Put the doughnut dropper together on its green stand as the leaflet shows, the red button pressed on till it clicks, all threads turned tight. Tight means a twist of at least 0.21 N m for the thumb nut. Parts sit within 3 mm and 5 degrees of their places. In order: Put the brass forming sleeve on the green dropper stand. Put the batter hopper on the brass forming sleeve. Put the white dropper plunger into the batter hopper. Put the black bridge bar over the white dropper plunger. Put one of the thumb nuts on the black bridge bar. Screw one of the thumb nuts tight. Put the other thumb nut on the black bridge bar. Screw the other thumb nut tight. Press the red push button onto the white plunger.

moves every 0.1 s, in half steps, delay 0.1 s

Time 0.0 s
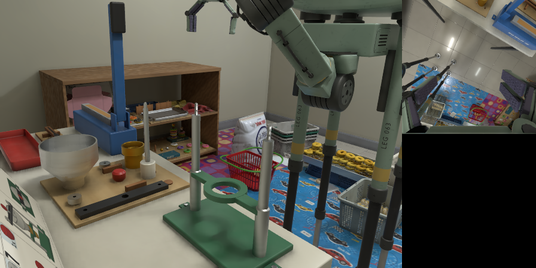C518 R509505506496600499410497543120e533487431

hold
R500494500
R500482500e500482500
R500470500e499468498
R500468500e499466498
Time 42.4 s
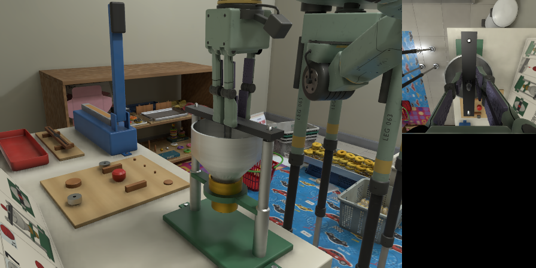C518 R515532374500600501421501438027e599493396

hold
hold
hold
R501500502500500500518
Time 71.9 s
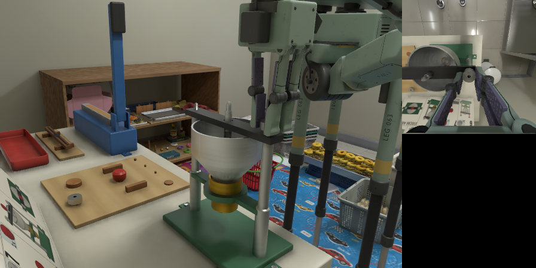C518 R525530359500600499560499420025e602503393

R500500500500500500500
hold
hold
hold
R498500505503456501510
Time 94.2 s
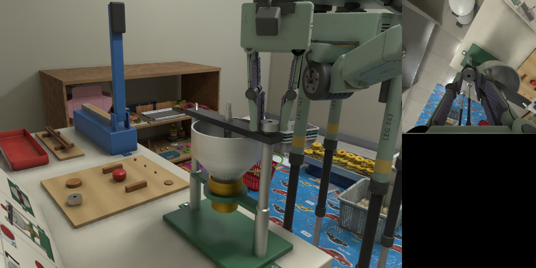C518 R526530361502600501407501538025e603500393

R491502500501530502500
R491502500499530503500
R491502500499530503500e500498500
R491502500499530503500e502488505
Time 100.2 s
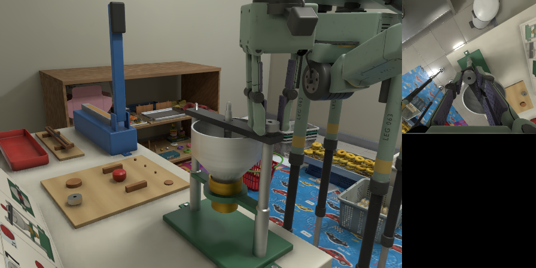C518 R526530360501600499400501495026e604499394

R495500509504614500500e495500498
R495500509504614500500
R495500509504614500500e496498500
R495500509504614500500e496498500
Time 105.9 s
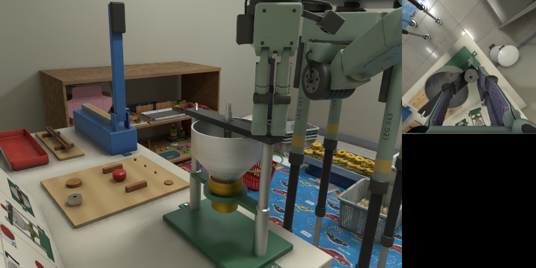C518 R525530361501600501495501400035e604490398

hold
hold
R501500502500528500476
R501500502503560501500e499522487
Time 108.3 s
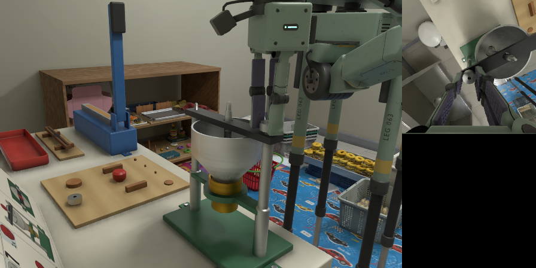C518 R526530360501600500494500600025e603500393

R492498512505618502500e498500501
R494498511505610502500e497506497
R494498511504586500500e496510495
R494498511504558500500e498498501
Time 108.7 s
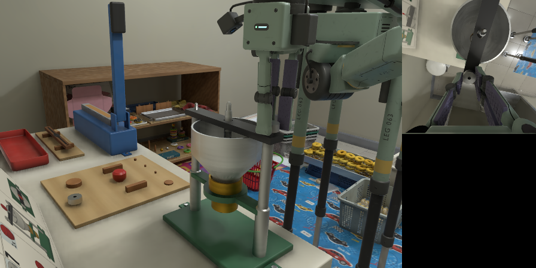C518 R526530360501600499568500574025e603501393

R494498511504542500500e498488505
R494498511504540500500e497492503
R494498511504540500500
R494498511504546500500
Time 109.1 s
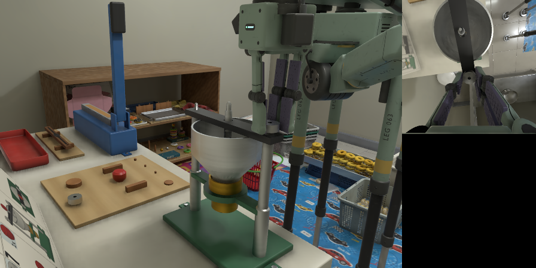C518 R526530360501600499589500546025e603500394

R494498511504572500500
R494498511504598500500e498498501
R495498513504612500500e498496501
R496498511504614500500e493510494
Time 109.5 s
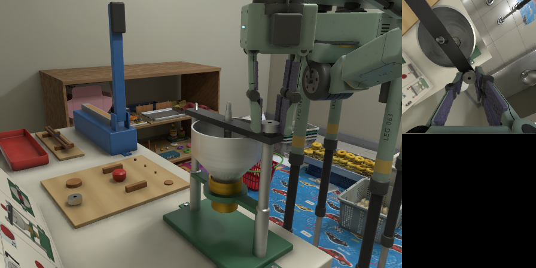C518 R526530360501600500600499497025e603501393

R496498511504616500500e492520491
R496498511504608500500
R496498511504568500500
R496498511504530500500
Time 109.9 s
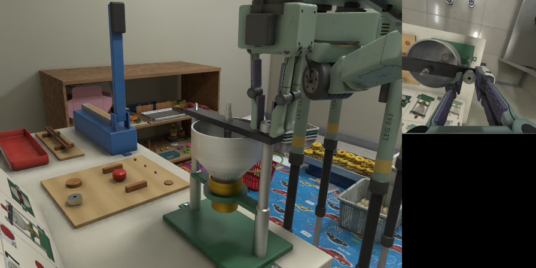C518 R526531360501600500568499427025e602504392

hold
hold
R501498502500500500500
hold
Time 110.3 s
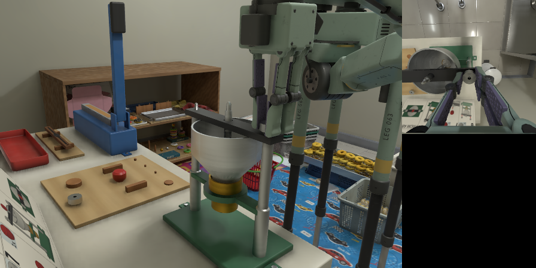C518 R526531360501600500559499419025e602504392

hold
R499498503
R500500500
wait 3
R501500502500494500510
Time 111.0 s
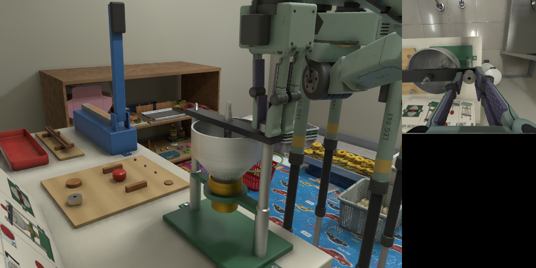C518 R526531360501600500559499419025e602505392

R500498504503456501509e508468514
R497498508502416499500
R499498507499396498500
R499500503497392499500
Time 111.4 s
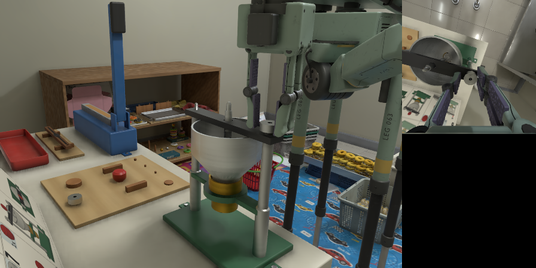C518 R525530361501600501586499449034e603500394

R500500500498388501500
R500498500498390501500
R500500500500392500500
R500500500500392500500
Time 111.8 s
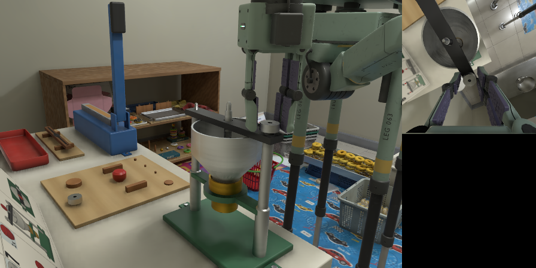C518 R525530361501600501596499527034e604495396

R500500500499390498500e500482509
R500500500499392498500e500490504
R499500498497394499500e501504497
R500500500497392499500
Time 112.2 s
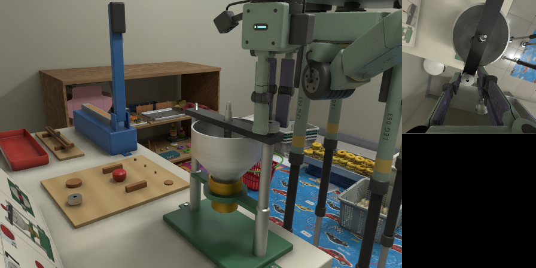C518 R525530361501600501547499588034e604491398

R500500500500392500500e501508497
R501500502500390500500
R501500502499390498500e499504498
R502498504499392498500e498504496
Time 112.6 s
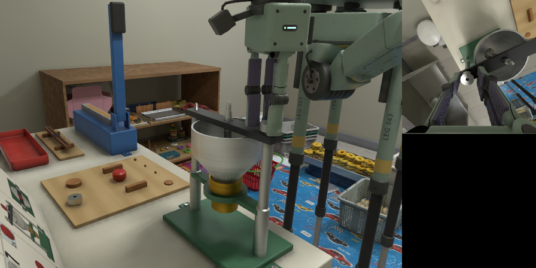C518 R525530361500600501470499595035e604492398

R500500504499390498500
R499500503500392500500e500500500
R499498503500390500500
R499500503500390500500e498506496
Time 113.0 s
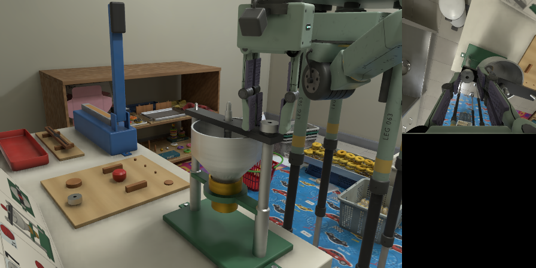C518 R525530361501600501411500545034e604491398

R499500503499390498500
R500502500499394498500e499504498
R502498499499390498500e499502498
R500500500499392498500e500508496
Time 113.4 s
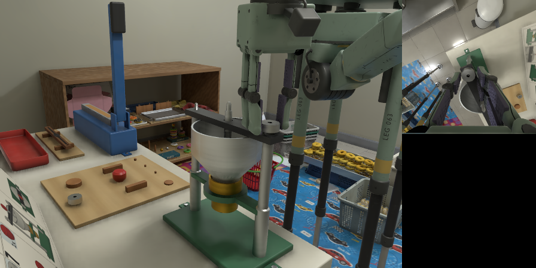C518 R525530361501600501406501467034e604491398

R500500500497388499500e499502498
R500500500497390499500
R500500500500390500500
R500498500500398500500e499494503
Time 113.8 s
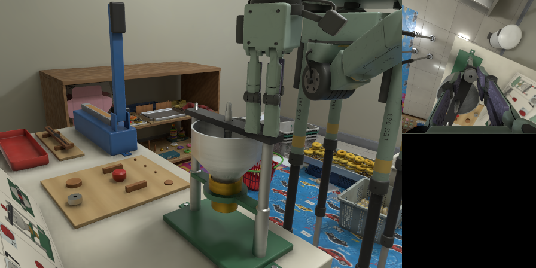C518 R525530361501600501460501408034e604491398

R500500500500436500500
Re499510494
hold
R501500502
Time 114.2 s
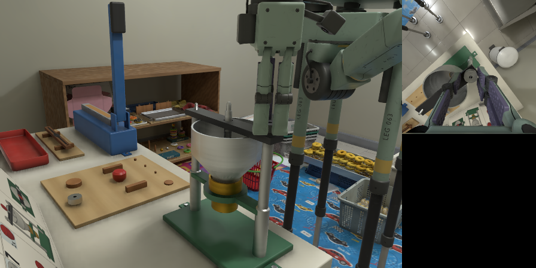C518 R525530361500600501497501400035e604491398

hold
R504500498500500500500
R505500496
R505500496498500501500
hold
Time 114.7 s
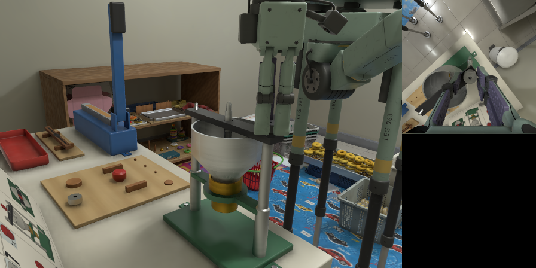C518 R526530360500600501497501400034e604491398

R502500499500500500500
hold
R500500500500504500478
R498500501500528500500
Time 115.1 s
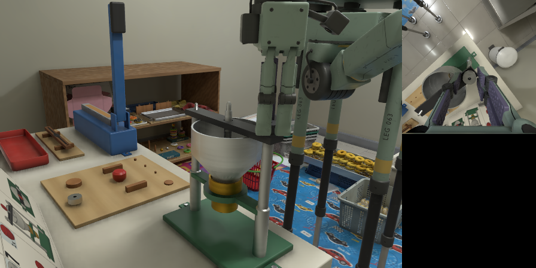C518 R526530360500600500497500400034e605491398

R500500500500556500500
R499500498500584500500
R499500503500604500500
R499500503500610500500
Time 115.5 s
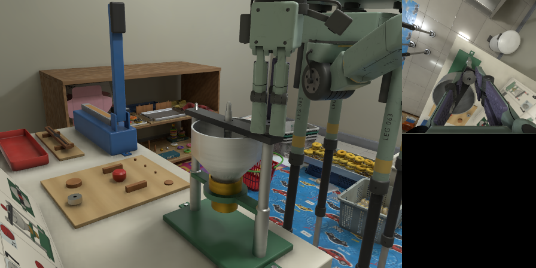C518 R526530360500600500451500413025e605493397

R499500503502610499500
R499500503503610501500
R499500503503614501500
R500500504502612499500
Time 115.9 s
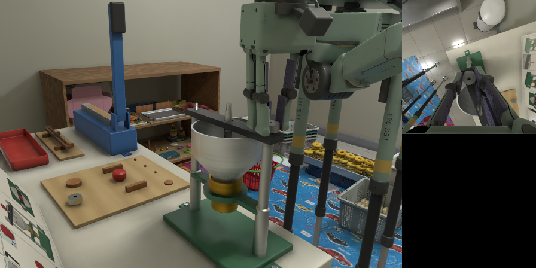C518 R526530360500600500403500476025e604499394

R500500504502612499500e498506496
R500500504502612499500
R500500504502612499500
R502500504502614499500e499496503
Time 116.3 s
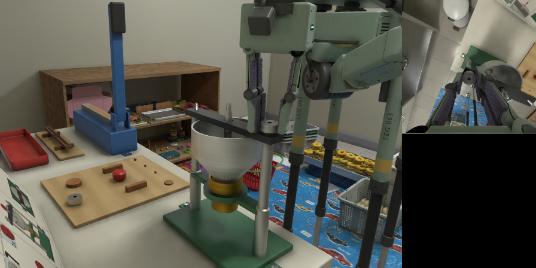C518 R526530360500600500416500554025e604501393

R502500504502610499500
R502500504502582499500
R502498504502556499500
R502498504502540499500
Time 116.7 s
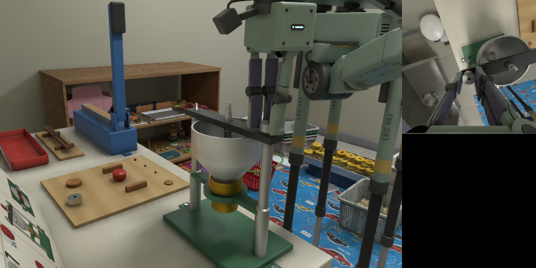C518 R526530360500600500469500595025e603502393

R502498504502538499500
R502498504502538499500e502488504
R500500500500490500500e500498500
hold
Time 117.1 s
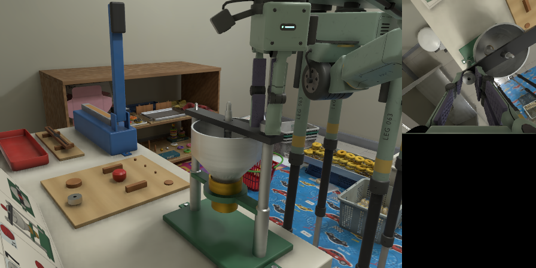C518 R526530360500600500493500600025e603502393

hold
hold
hold
R500500500500510500500e502488505
R500500500500524500500e504480509
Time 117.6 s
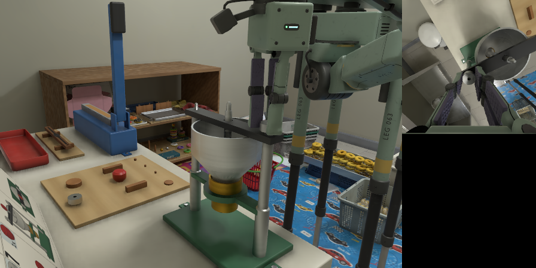C518 R526530360500600500482500598025e603503392

R500500500500530500500
R502500499500530500500
R502500499500522500500
R502500499500516500500
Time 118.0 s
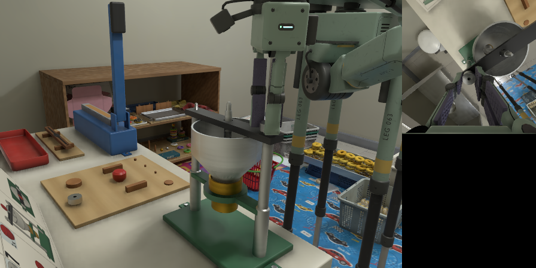C518 R526530360499600500500500600025e604501393

R500500500500514500500
R502500499500512500500
R502500499500512500500
R502500499499512498500
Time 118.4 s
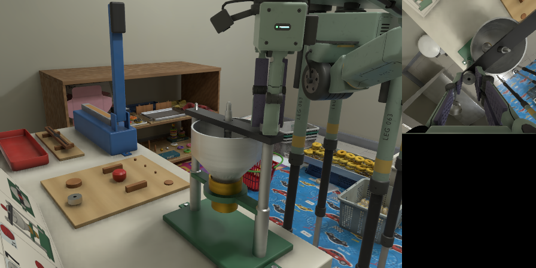C518 R526530360499600500508500600025e604501393

R500500500500500500500
hold
hold
hold
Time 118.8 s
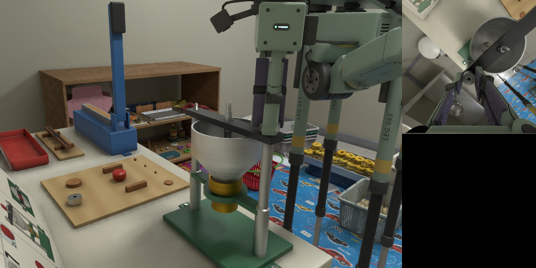C518 R525530360499600500510500599025e604502393

hold
R500500500500498500521
hold
hold
hold
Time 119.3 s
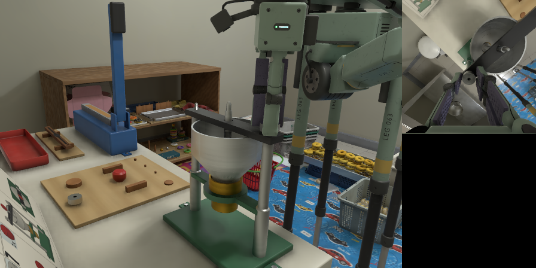C518 R526530360499600500510500600035e604502393

hold
hold
hold
R497482499
R494454501500496500500
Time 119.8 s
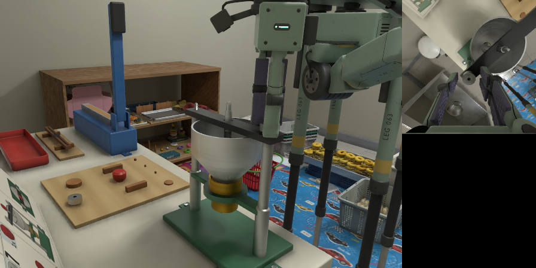C518 R525530360499600500509500600046e604502393

R467444504500490500500
R430456509500482500500
R402478515500476500500
R392500519499472498500
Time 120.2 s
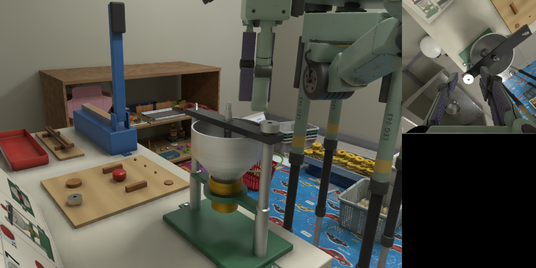C518 R518521361499600501502499600046e594496394

R422508517497478499500
R465506509498488501500
R494502501
hold
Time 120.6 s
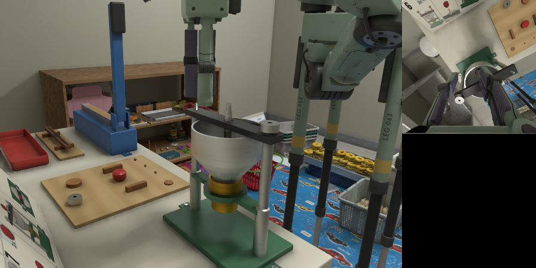C518 R502521364500600500487500599046e579495396

hold
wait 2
R502500499
R502500499
hold
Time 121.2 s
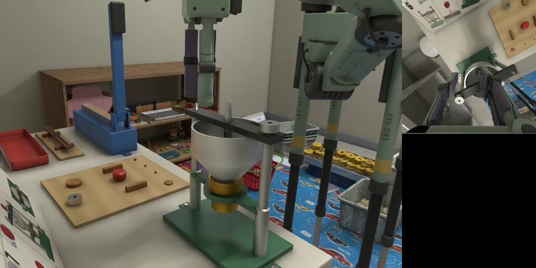C518 R502521364499600500487500599046e580495396

hold
hold
R492506501500498500500
R475520507502494499500
R453538516505486498500e464506503
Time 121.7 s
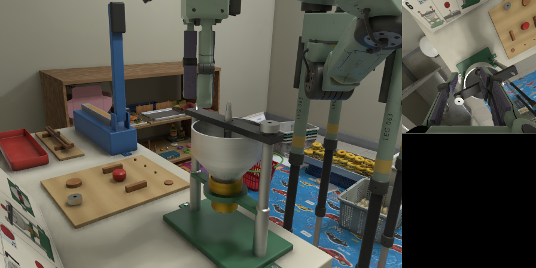C518 R501522364499600500486500599046e580495395

R429556527507478497500e447506508
R412570534507472497500e433508512
R399582544507466497500e420512518
R392590552505458496500e412514523
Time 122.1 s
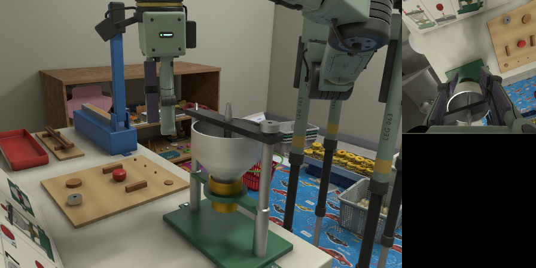C518 R485535370501600506469495595046e568497397

R390594557502454495500e409516531
R393592560500452496500e408514538
R395592564497450497500e408514545
R402582561493452499500e416514548
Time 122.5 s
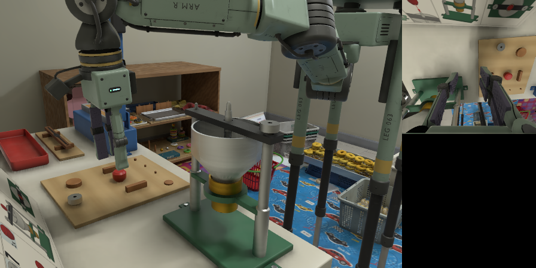C518 R462555382503600509439495579046e548500404

R411570556491456500500e424514551
R426556546490462502500e438510547
R435546542491466504500e449506544
R450530531492474506500e464504533
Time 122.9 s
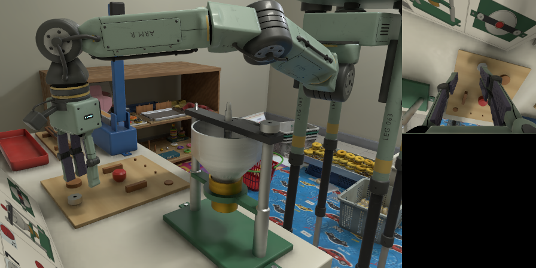C518 R444569394502600503417500556046e531504414

R466518522493482505500e476500524
R482510510497490503500
hold
hold
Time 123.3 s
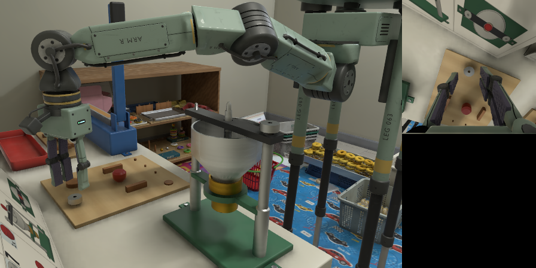C518 R438573398500600500411500546046e526504420

R500500500
hold
R500506500
R503524501
R503542501e504524483
